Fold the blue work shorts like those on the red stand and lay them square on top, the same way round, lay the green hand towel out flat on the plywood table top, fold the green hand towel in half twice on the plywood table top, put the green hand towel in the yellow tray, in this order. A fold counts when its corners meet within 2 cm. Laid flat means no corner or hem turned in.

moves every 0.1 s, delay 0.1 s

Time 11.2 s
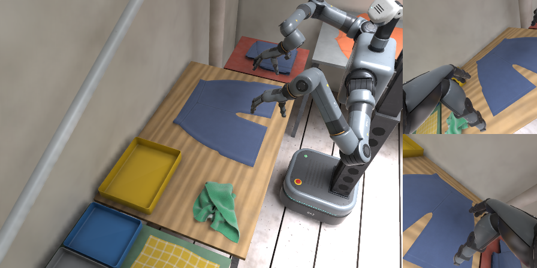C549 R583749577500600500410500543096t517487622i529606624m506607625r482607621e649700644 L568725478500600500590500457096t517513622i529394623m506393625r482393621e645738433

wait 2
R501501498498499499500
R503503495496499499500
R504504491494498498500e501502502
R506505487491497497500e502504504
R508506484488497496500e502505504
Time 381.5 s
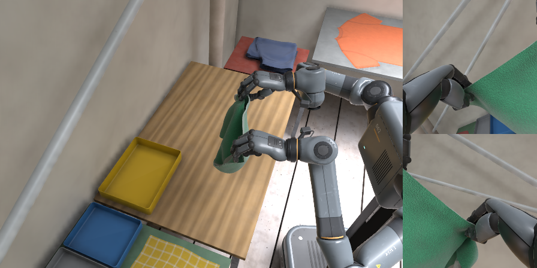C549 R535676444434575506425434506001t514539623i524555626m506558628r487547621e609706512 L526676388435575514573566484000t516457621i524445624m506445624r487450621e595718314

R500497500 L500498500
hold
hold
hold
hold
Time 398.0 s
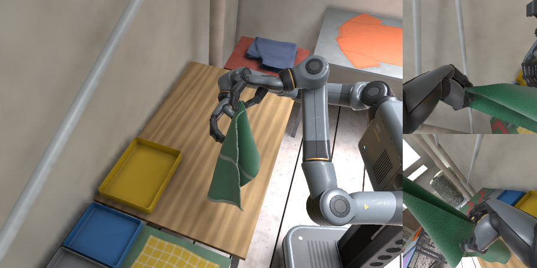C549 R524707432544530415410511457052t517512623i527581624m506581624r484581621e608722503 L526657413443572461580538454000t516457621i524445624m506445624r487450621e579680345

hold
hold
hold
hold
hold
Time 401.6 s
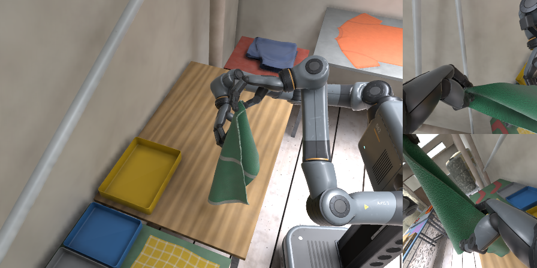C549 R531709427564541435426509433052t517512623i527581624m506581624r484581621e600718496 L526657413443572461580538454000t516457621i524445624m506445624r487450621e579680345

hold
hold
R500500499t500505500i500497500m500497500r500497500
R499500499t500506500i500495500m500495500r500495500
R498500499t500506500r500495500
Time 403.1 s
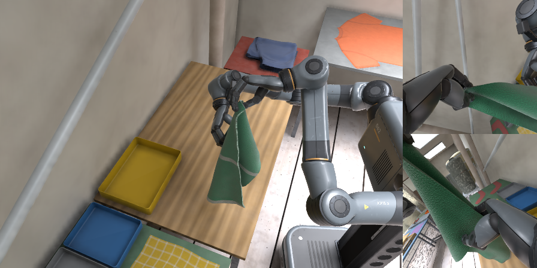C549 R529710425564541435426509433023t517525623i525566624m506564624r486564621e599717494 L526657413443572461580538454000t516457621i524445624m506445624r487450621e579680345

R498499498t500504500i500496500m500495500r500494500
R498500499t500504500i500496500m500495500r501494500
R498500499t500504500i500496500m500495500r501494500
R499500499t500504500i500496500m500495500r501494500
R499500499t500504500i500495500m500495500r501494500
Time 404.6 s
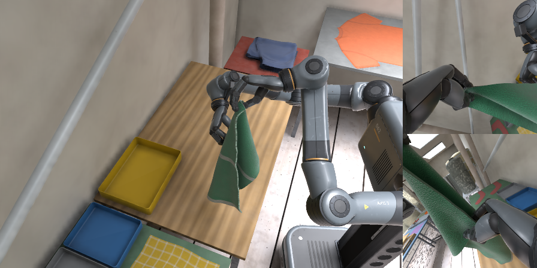C549 R527710424564541435426509433000t516535625i524551625m506551626r487548621e598716492 L526657413443572461580538454000t516457621i524445624m506445624r487450621e579680345

hold
hold
hold
Ri498476488
hold
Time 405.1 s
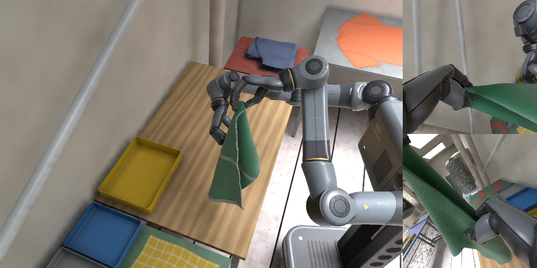C549 R527710424564541435426509434000t516535624i524551625m506552627r487548621e598716492 L526657413443572461580538454000t516457621i524445624m506445624r487450621e579680345

Rt506543477
hold
hold
R501499503502501502500e503497507 L501500498501500500500
R502498506503503504500 L501500497502500501500
R504496510505506507500 L501501495504501501500
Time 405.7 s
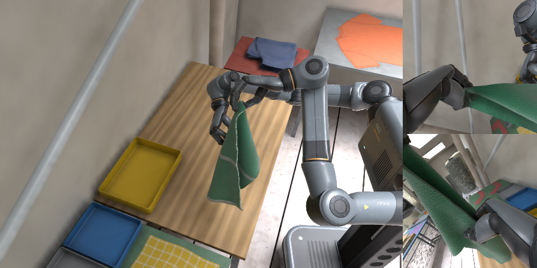C549 R527710424563542435425509434000t516535625i524550625m506552627r487548621e598715494 L526657413443573461580538454000t516457621i524445624m506445624r487450621e579680344

R505495513506508508500 L501501494505501501500
R506493515507510509500 L501502493505501500500
R507492516508510510500 L501502493506500500500
R507491516509510511500 L501502493506500501500e502505488
R507490515509510511500 L500503492506501501500e502507488
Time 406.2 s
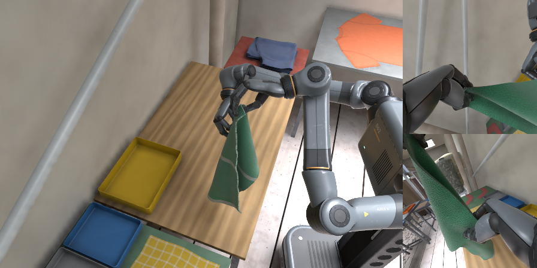C549 R529707431545558433415504447000t516535624i524550625m506552627r487548621e606715505 L526658410442575469579543457000t516457621i524445624m506445624r487450621e579684340

R507489513509511511500 L500502491506501501500
R506488513508511511500 L501502492507501501500
R506488512508510510500 L501503492507501501500
R506486512509510510500t507543477m500483490 L500502492506501500500
R506485511509510511500 L500503492506501500500
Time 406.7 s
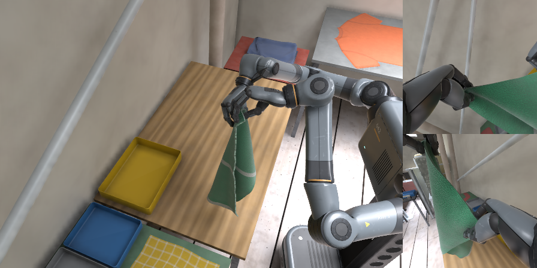C549 R532702439519576438407494465000t516535624i524550625m506552627r487548621e615712516 L526660406440577479578549461000t516457621i524445624m506445624r487450621e580689334

R506485510508510511500 L501503492506501501500
R506484508508511510500 L501503492506500501500
R506483507509511510500 L501502492506500501500
R506482506509510511500 L501502493506501501500
R506482505509510511500 L500503492507501500500
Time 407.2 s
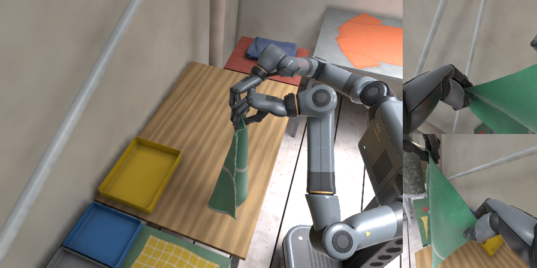C549 R534694445491586451404480482000t516535624i524550625m506553627r487548621e622706522 L526661402439579489577554466000t516457621i524445624m506445624r487450621e582695330

R505481504508510511500 L500503492507501500500
R504480504508510511500 L500503492506501501500
R504481502509511510500 L501503492506501501500
R504480500509511510500 L500503492506501501500
R503480498509510511500 L500503492506501501500
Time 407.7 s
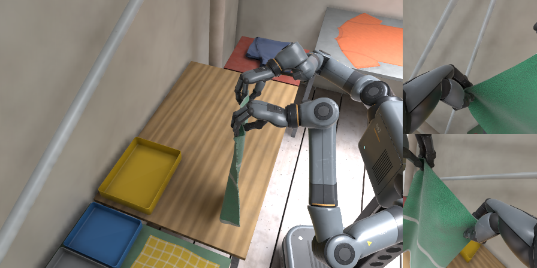C549 R536684448466589470407463495000t516536624i524550625m506553627r487548621e624699524 L526663398439579500576559471000t516457621i524445624m506445624r487450621e584701325

R503480497509510511500 L500503492507500501500
R503480497508511511500 L501503493507500501500
R503479496508511510500 L501503493506501501500
R503480495508509510500 L500503493505501500500
R503482495507508509500 L500503493505501500500
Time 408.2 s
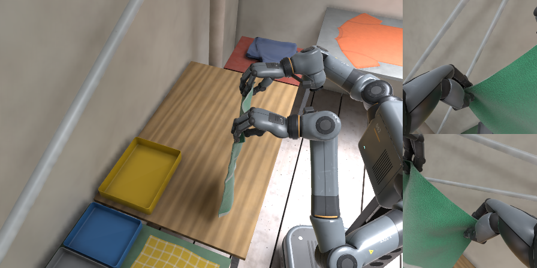C549 R536673447445583493417445505000t516536624i524550625m506553627r487548621e618693521 L526665395437577510574563477000t516457621i524445624m506445624r487450621e587708322

R502487496506507507500 L501502495504501501500e505506493
R501490497504505505500 L500501497503500501500
hold
R500498500501501501500 L500500500
hold
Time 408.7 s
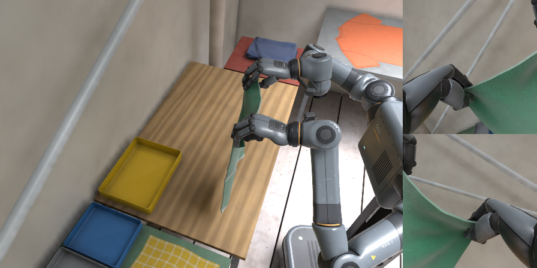C549 R537666446436576507424435508000t516536624i524550625m506553627r487548621e612689517 L526666392437576516574565481000t516457621i524445624m506445624r487450621e589711319

hold
hold
hold
hold
hold
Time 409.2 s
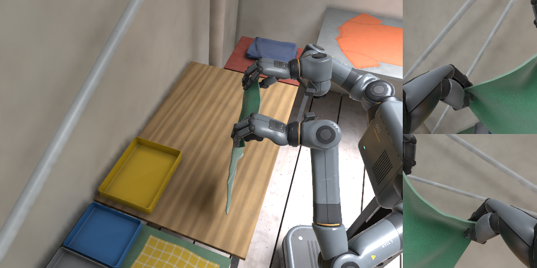C549 R537666446435576508424435508000t516536624i524550625m506553627r487548621e612688517 L526666393437576516574565481000t516457621i524445624m506445624r487450621e589711319

hold
hold
hold
hold
hold
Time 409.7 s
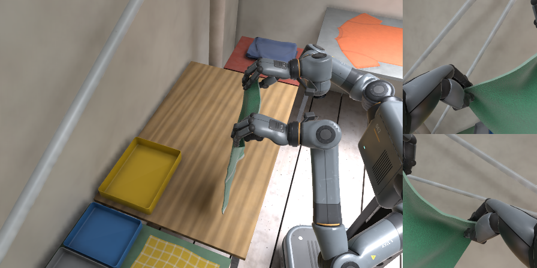C549 R537666446436576507424435508000t516536624i524550625m506553627r487548621e612688517 L526666393437576516574565481000t516457621i524445624m506445624r487450621e589711319

hold
hold
hold
hold
hold
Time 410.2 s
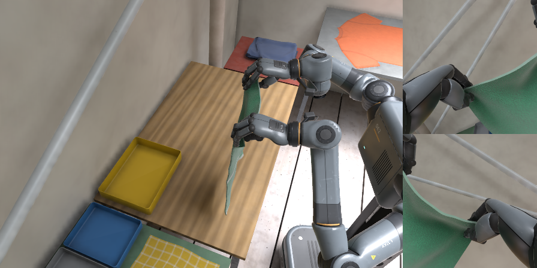C549 R537666446436576507424435508000t516536624i524550625m506553627r487548621e612688517 L526666393437576516574565481000t516457621i524445624m506445624r487450621e589711319

hold
hold
hold
hold
hold
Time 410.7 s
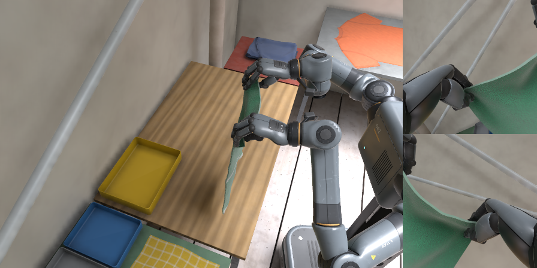C549 R537666446436576507424435508000t516536624i524550625m506553627r487548621e612688517 L526666393437576516574565481000t516457621i524445624m506445624r487450621e589711319

hold
hold
hold
hold
B501500501
B505500510
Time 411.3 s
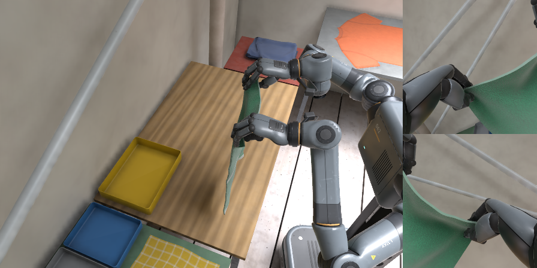C549 R537666446436576507424435508000t516536624i524550625m506553627r487548621e612688517 L526666393437576516574565481000t516457621i524445624m506445624r487450621e589711319

B513500524
R498501498 B523501542
L496502496 B530502555
R494502495500500499500 B535502564
B539502568
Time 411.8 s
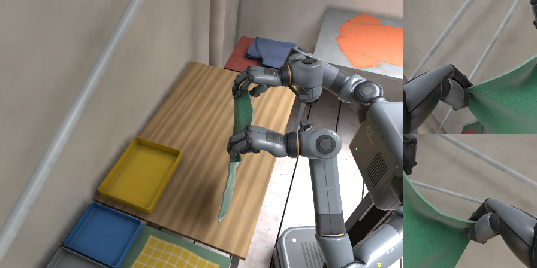C549 R525666431435576500424435500000t516536624i524550625m506553627r487548621e591689509 L520665377436576508575565489000t516457621i524445624m506445624r487450621e590711310

Lm500511495 B540503569
B537502568
R502499500 B533502560
B528502549
B521501536
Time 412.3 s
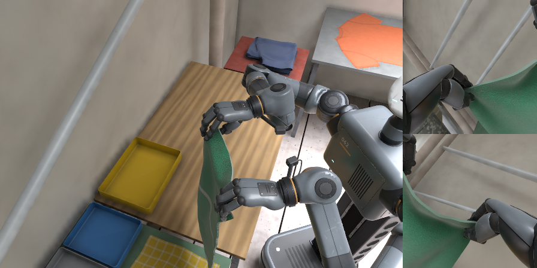C549 R502666390438576484426436481000t516536624i524550625m506553627r487548621e548688483 L511666336436576493576565508000t515457621i524445624m506445624r487450621e596711290

L502499502500500500500 B512501518
R503498505 L502498504
L503497506 B500500495
B500500489
B502500483
